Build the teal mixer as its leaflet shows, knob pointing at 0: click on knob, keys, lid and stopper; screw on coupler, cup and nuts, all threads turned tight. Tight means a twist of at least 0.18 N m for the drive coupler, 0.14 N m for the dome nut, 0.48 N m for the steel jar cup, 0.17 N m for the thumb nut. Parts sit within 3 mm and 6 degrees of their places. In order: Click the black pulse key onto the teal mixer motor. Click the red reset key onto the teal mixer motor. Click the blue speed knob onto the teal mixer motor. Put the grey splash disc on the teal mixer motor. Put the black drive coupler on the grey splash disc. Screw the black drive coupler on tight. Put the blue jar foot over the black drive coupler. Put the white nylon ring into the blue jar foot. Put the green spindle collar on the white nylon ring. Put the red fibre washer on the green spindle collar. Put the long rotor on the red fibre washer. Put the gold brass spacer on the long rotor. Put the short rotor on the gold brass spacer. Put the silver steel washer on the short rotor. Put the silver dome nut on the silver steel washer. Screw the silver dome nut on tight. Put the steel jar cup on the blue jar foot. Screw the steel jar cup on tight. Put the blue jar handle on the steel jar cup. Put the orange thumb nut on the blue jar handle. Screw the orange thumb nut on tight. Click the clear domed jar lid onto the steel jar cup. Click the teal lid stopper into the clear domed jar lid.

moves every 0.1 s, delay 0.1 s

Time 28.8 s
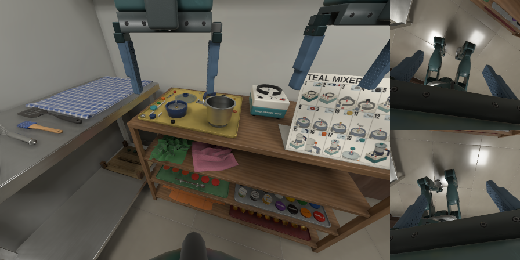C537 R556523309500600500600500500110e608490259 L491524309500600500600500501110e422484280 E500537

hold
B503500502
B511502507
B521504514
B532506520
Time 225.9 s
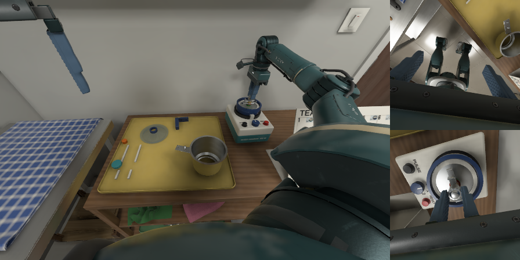C542 R566587404500600500502500600023e584545332 L446525291500600500582500558110e405483228 E465542

R500500501499554500500
R500500501499534500500
R500500500500512500500
hold
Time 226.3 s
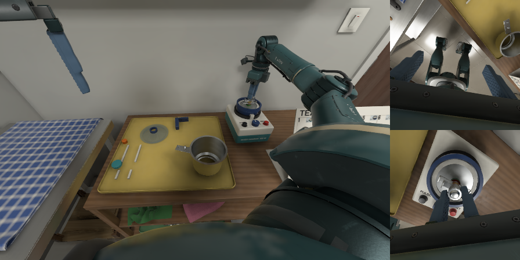C542 R566587404500600500569500572023e584545332 L446525291500600500582500558110e405483228 E465542

hold
hold
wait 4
R501500500500476500510
R501500500500451500508
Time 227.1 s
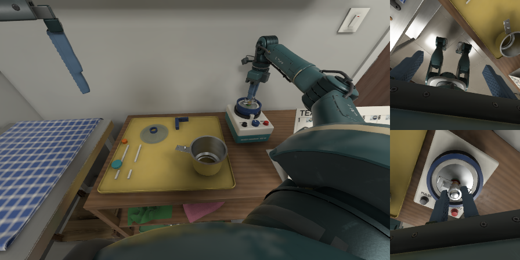C542 R566587404500600500565500576024e584545332 L446525291500600500582500558110e405483228 E465542

R500500500500442500500
R499500500500442500500
R499499500500442500500
R500499500500442500500
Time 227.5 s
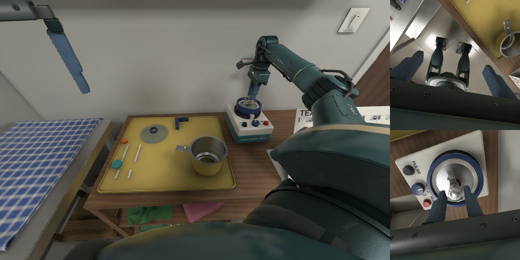C542 R566587404500600500485500599031e584545332 L446525291500600500582500558110e405483228 E465542

R500500500501441500500
R500501500501441500500
R501500500500442500500
R500500500500442500500
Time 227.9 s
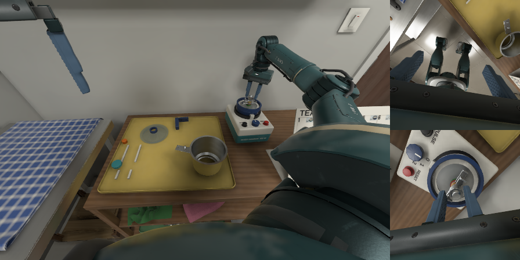C542 R566587404500600500413500550031e584545332 L446525291500600500582500558110e405483228 E465542

R500500500501442500500
R500500500501442500500
R500500500501441500500
R500500500501441500500
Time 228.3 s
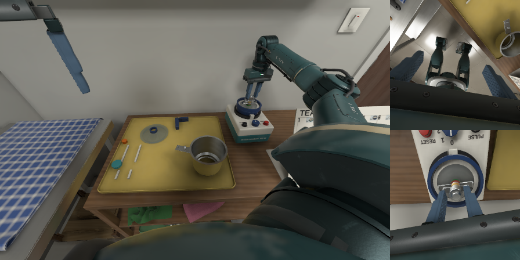C542 R566587404500600500407500464031e584545332 L446525291500600500582500558110e405483228 E465542

R500500500500442500500
R500500500500442500500
R500500500501442500500
R500500500501442500500e502496500
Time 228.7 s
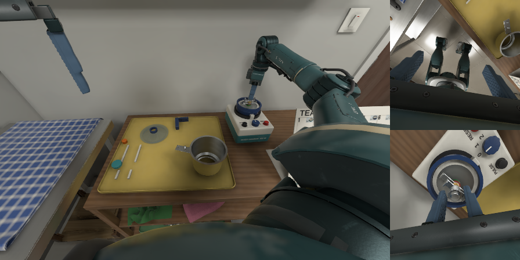C542 R566587404500600500469500405031e584544332 L446525291500600500582500558110e405483228 E465542

R500500500500441499500
R500500500500450500483
R500500500500491500500
R500500500500535500500
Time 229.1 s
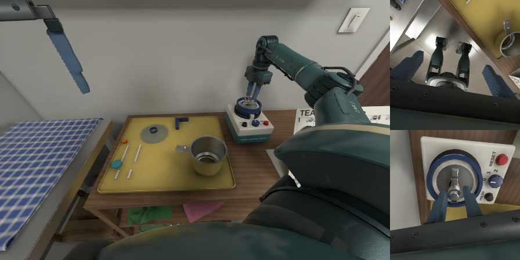C542 R566587404500600500536500407024e585543332 L446525291500600500582500558110e405483228 E465542

R500500500500555500500
R500500500500558500500
R500500500499558500500
R500500500499559500500
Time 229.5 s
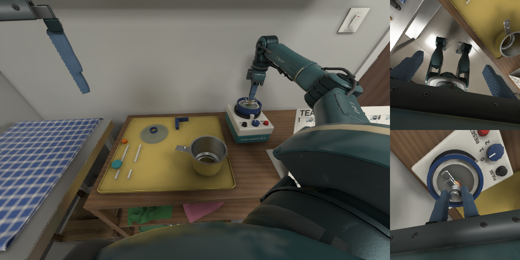C542 R566587404500600500463501407023e585544332 L446525291500600500582500558110e405483228 E465542

R500500499500559500500
R500500499500558500500
R500500500499558501500
R500500500499558501500
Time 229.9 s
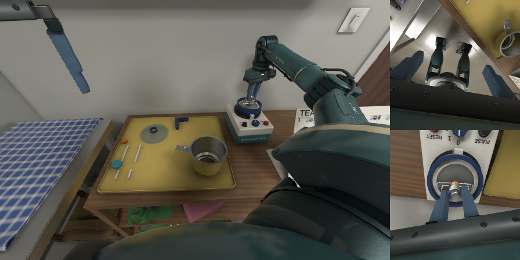C542 R566587404501600500405501470023e584544332 L446525291500600500582500558110e405483228 E465542

R499500500500558501500
R499500500500559500500
R500500500500559501500
R500500500500558501500e501497501
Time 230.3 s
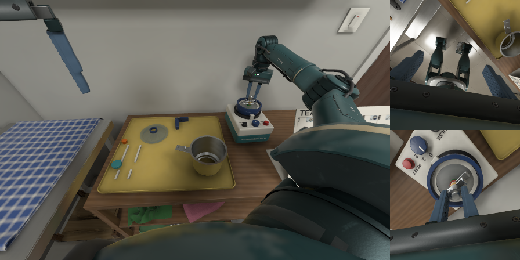C542 R566587404501600500417501556023e584545332 L446525291500600500582500558110e405483228 E465542

R500500500500558501500
R500500500500559501500
R500500500500558501500
R500500500500558500500
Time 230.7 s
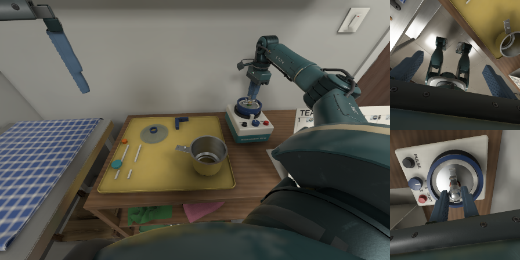C542 R566587404500600500491500600023e584544332 L446525291500600500582500558110e405483228 E465542

R500500500499559500500
R499500500500551501510
R499500500500509500508
R500500500500465500500
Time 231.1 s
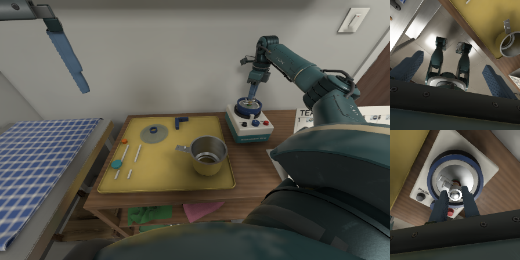C542 R566587404500600500556500583031e584545332 L446525291500600500582500558110e405483228 E465542

R500500500500445500500
R500500500501442500500
R500500500501442500500
R501500500500441500500
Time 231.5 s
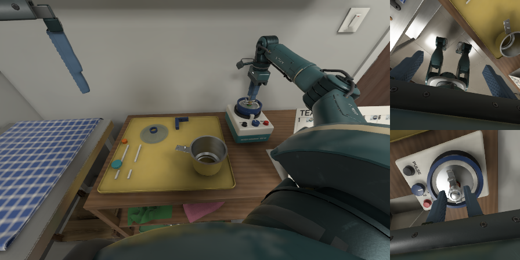C542 R566587404500600500485500599031e584545332 L446525291500600500582500558110e405483228 E465542

R500500500500441500500
R499500500501442500500
R500500500501442500500
R501500500501442499500
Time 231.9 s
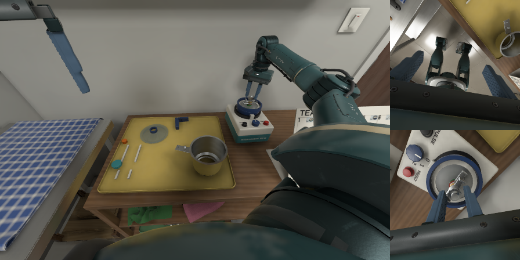C542 R566587404500600500413500550031e584545332 L446525291500600500582500558110e405483228 E465542

R500500500501442499500
R500500500500441500500
R500500500500441500500
R500500500500442500500
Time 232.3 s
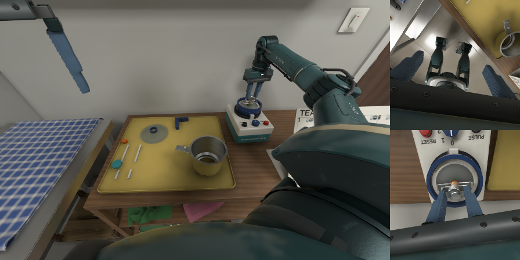C542 R567587404500600500407500464031e584544332 L446525291500600500582500558110e405483228 E465542

R500500500500442500500
R500500500500442500500
R500500500501442500500
R500500500501441500500
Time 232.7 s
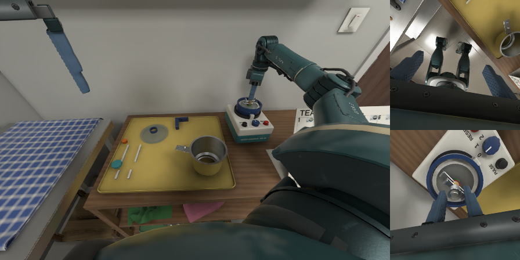C542 R566587404500600500480500402031e585544332 L446525291500600500582500558110e405483228 E465542

R500500500500441500500
R500500501500446500500
R500500500500467500500
R500500500500488500500
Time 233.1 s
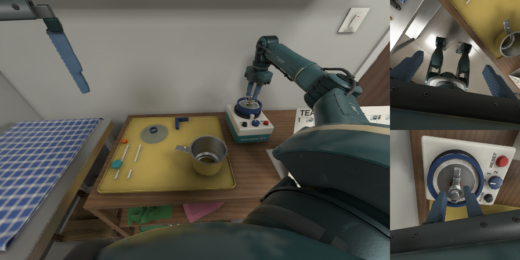C542 R566587404500600500550500414031e585544332 L446525291500600500582500558110e405483228 E465542

R500500500
hold
R500500500500505500483
R500500500500525500500e502496499
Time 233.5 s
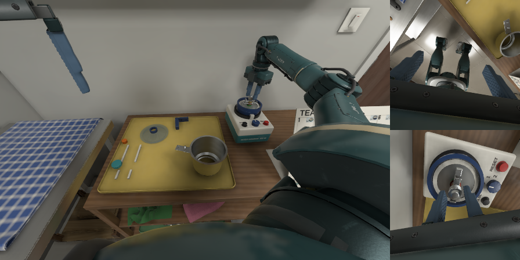C542 R566587404500600500550500413031e584544332 L446525291500600500582500558110e405483228 E465542

R500500500500547500500
R500500500500556500500
R500500500499558500500
R500500500499559500500
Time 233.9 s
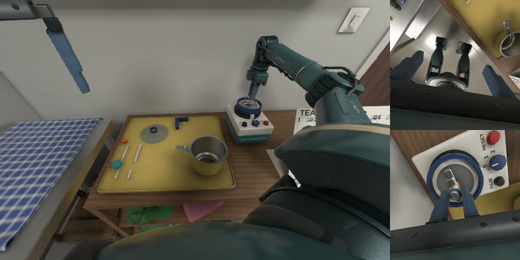C542 R567587404500600500474500404023e584543332 L446525291500600500582500558110e405483228 E465542

R500500499500559500500
R500500499500558500500
R500500500499558501500
R499500500499559501500
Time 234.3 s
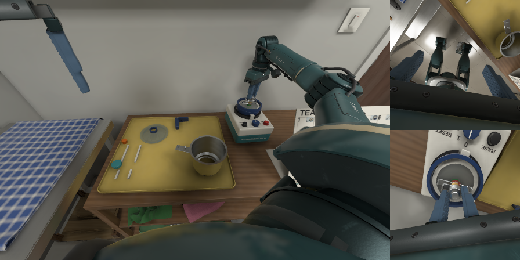C542 R567587404501600500414501450023e585544332 L446525291500600500582500558110e405483228 E465542

R499500500500558501500
R499500500500558501500
R499500500500559501500
R499500500500558501500
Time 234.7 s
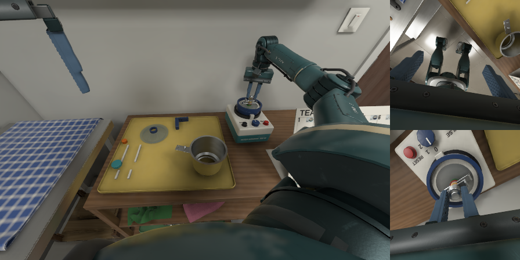C542 R567587404501600500411501546023e584544332 L446525291500600500582500558110e405483228 E465542

R499500500500558501500
R500500501500558501500
R500500501500559501500
R500500500500559500500
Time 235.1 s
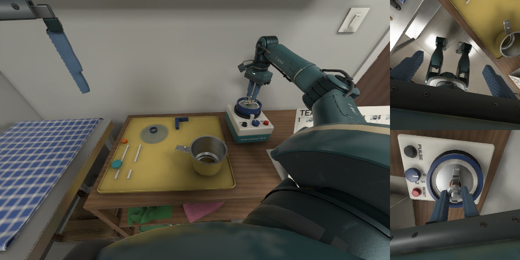C542 R566587404500600500469500595023e584545332 L446525291500600500582500558110e405483228 E465542

R500500500500558500500
R500500500500558500500
R500500500499550500510
R500500500500509501508
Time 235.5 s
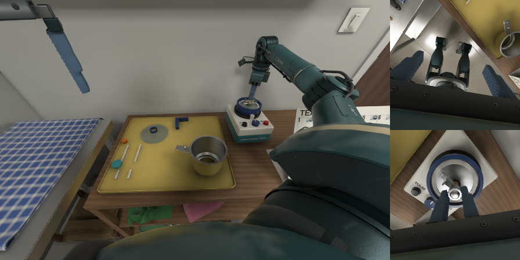C542 R566587404500600500559500581025e584546332 L446525291500600500582500558110e405483228 E465542

R500500500500465500500
R500500500500446500500
R500500500500442500500
R500500500501442500500e502495500
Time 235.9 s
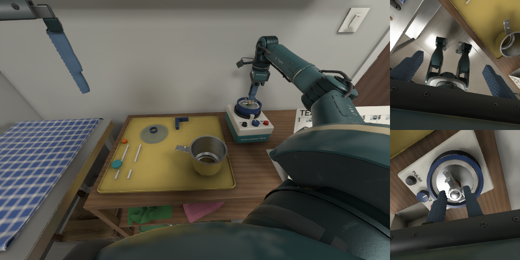C542 R566587404500600499507501600031e584546332 L446525291500600500582500558110e405483228 E465542

R500500500501442500500
R500499500501441500500
R500500500500441500500
R500500500500442500500
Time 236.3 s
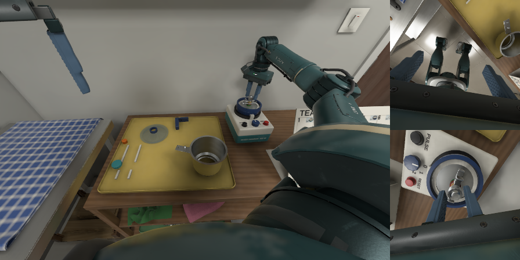C542 R566587404500600500419500559031e584544332 L446525291500600500582500558110e405483228 E465542

R500500500501442500500
R500500500501442500500
R500500500501442499500
R500500500501441500500
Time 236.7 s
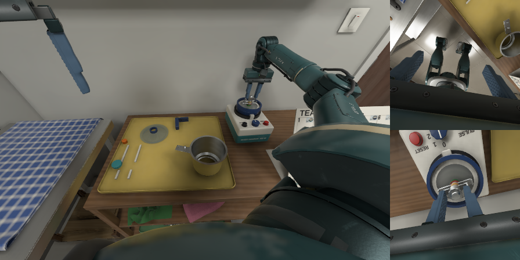C542 R566587404500600500403500475031e584544332 L446525291500600500582500558110e405483228 E465542

R500500500500441500500
R501500500500442500500
R500500500500442500500
R500500500501442500500
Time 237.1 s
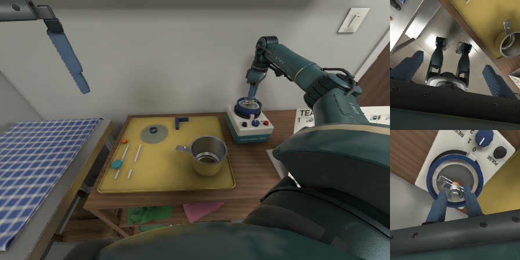C542 R567587404500600500449500414031e584544332 L446525291500600500582500558110e405483228 E465542

R500500500501442500500
R500500500500442500500
R500500500500450500483
R500500500500491500500
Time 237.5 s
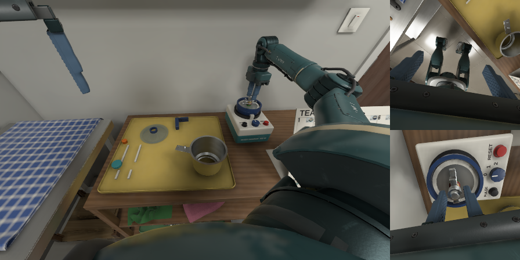C542 R566587404500600500540500408029e585544332 L446525291500600500582500558110e405483228 E465542

R500500500500535500500
R500500500500554500500
R500500500499558500500
R500500500499559500500
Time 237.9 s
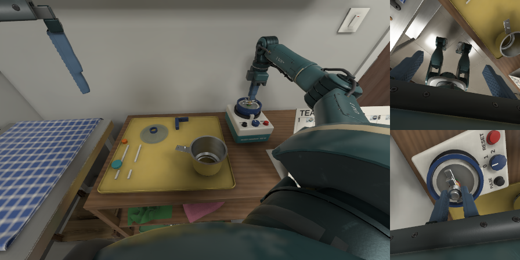C542 R566587404500600500474500404023e584544332 L446525291500600500582500558110e405483228 E465542

R500500500499558500500
R500501500499558500500e500497500
R500501499499559500500
R500500500500559500500
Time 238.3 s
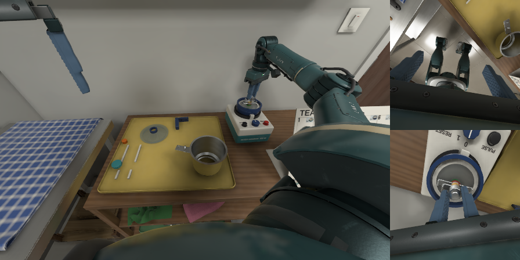C542 R567587404501600500413501450023e584544332 L446525291500600500582500558110e405483229 E465542

R500500500500558501500
R500500500500558501500
R499500500499558501500
R499500500499559501500
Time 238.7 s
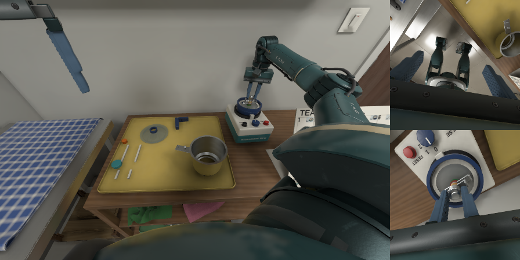C542 R567587404501600500407500536023e584544332 L446525291500600500582500558110e405483228 E465542

R499500500500559500500
R500500500500558500500
R500500500500558501500
R500500500500558500500
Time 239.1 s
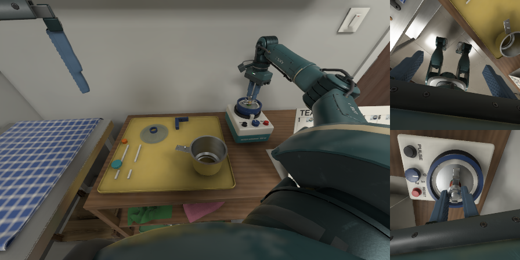C542 R566587404500600500469500595023e584544332 L446525291500600500582500558110e405483228 E465542

R500500500500558500500
R500500500500558500500
R500500500500555500500
R499500500500534500500
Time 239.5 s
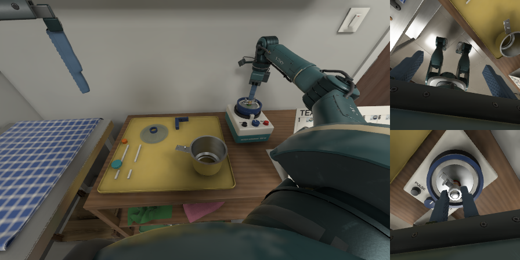C542 R567587404500600500553500585023e584545332 L446525291500600500582500558110e405483228 E465542

R499500500500512501500
hold
R500500500
R500500500500495500510
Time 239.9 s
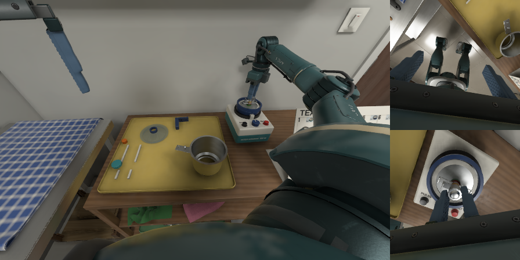C542 R566587404500600500570500572023e584545332 L446525291500600500582500558110e405483228 E465542

R500500500500475500508
R500500500500453500500
R500500500500444500500
R500500500500442500500
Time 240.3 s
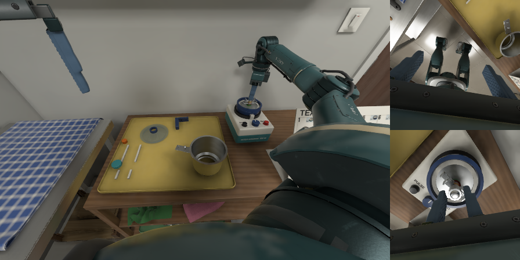C542 R566587404500600500518500598031e584545332 L446525291500600500582500558110e405483228 E465542

R500500500500442500500
R500500500501442500500
R500500500501441500500
R501500500501441499500
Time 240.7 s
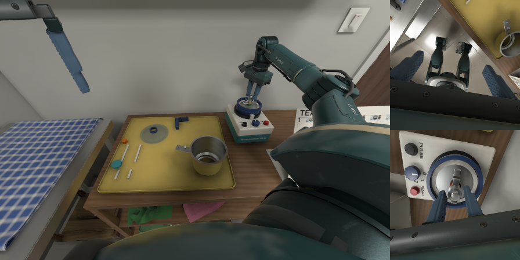C542 R566587404500600500434500576031e584545332 L446525291500600500582500558110e405483228 E465542

R500500500501442500500
R500500500500442500500
R500500500500442500500
R500500500500442500500
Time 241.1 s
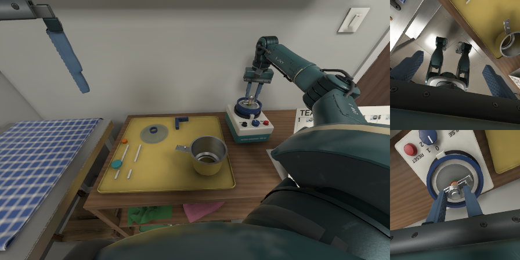C542 R566587404500600500400500508031e584545332 L446525291500600500582500558110e405483228 E465542

R500500500501441500500
R500500500501441500500
R500500500501442500500e503496498
R500500500500442500500
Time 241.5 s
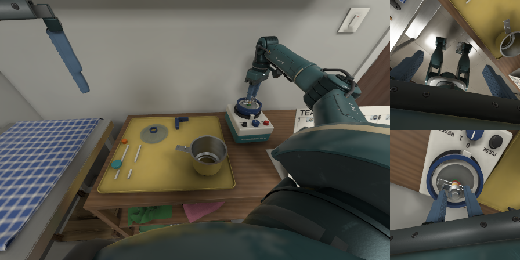C542 R566587404500600500431500427031e584545332 L446525291500600500582500558110e405483228 E465542

R500500500500442500500
R500500500501442500500
R500500500501442500500
R500500500500450500483
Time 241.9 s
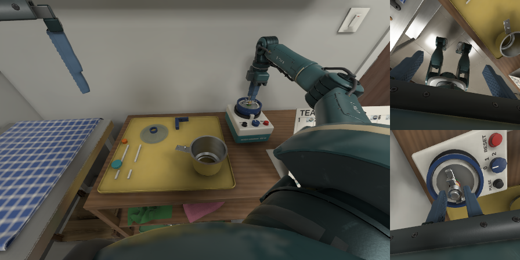C542 R566587404500600500524500403031e585543331 L446525291500600500582500558110e405483228 E465542

R500500500500491500500
R500500500500535500500
R500500500500554500500
R500500500499558500500
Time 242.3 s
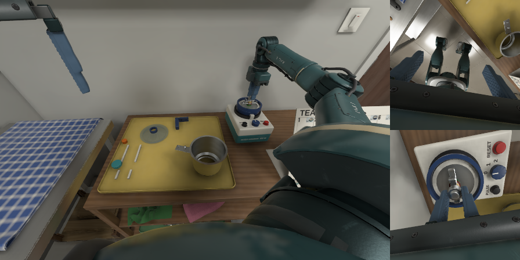C542 R566587404500600501496501400023e585544331 L446525291500600500582500558110e405483228 E465542

R500500500499559500500
R500500500499559500500
R500500500499558500500
R500500500499558500500
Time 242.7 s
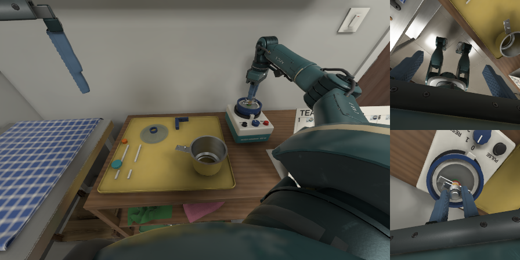C542 R567587404500600500426500432023e584544332 L446525291500600500582500558110e405483228 E465542

R500500499500558500500
R499500499500558501500
R500500500500559501500
R499500500499559501500e500497500
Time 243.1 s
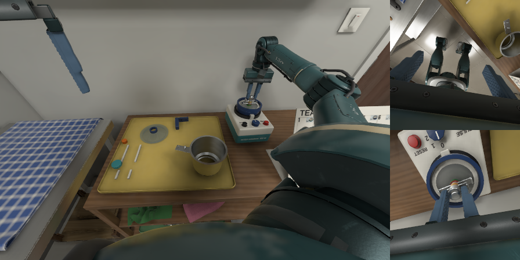C542 R566587404500600500401500514023e584545332 L446525291500600500582500558110e405483228 E465542

R499500500499558501500
R500500500500558501500
R500500500500558500500
R500500501500558500500
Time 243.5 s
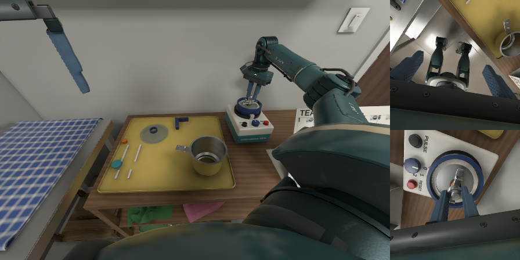C542 R567587404500600499458501591023e584544332 L446525291500600500582500558110e405483228 E465542

R499500501500559500500
R499500501500559500500
R500500500500559500500
R501500500500556500500
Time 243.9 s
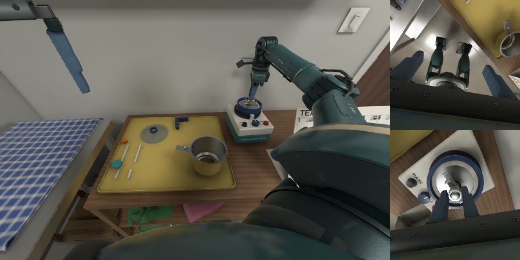C542 R566587404500600500533500594024e584545332 L446525291500600500582500558110e405483228 E465542

R501500499500536500500
hold
hold
hold
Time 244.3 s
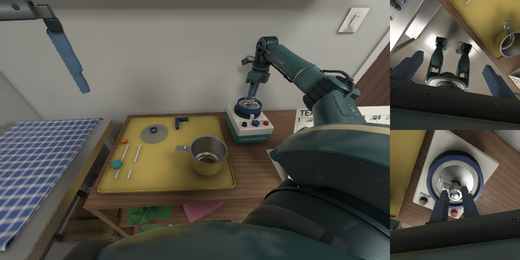C542 R566588404500600501569500573023e584545332 L446525291500600500582500558110e405483228 E465542

R500500500
R501500500500500500510
R501500500500500500509
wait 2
R499498500500500500540
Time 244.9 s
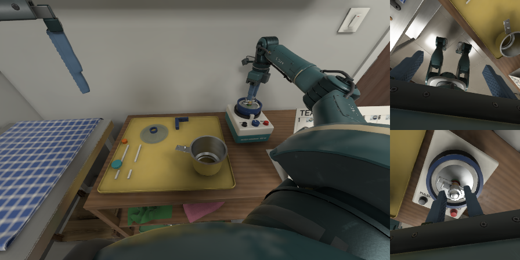C542 R567588404500600500569500573032e584545332 L446525291500600500582500558110e405483228 E465542

R499489499500498500540
R497480497500495500540
R489480488500487500540
R481486477500479500534
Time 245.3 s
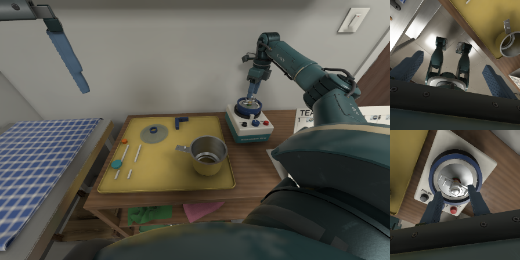C542 R566583404500600500566500575050e584544332 L446525291500600500582500558110e405483228 E465542

R474495467500472500500
R468502461500468500500
R466506459500466500500
R465508459500465500500
